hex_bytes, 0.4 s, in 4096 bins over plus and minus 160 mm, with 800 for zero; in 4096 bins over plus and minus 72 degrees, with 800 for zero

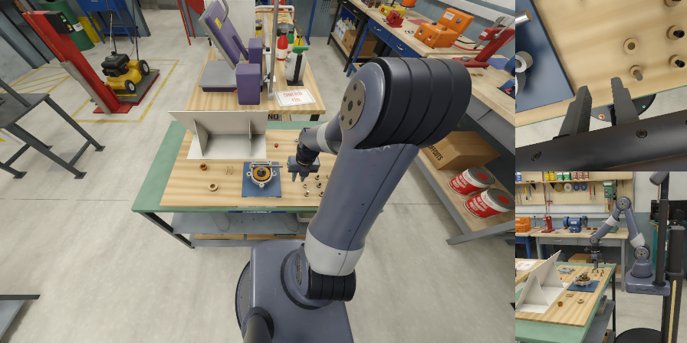R 170 603 397, 0 100 -1, 100 0 0, 26. Base. Head 0 54. Camera 714, 0 81 58, 100 0 0

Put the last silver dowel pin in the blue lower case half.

6D2A319B6800800800C37800800800800800
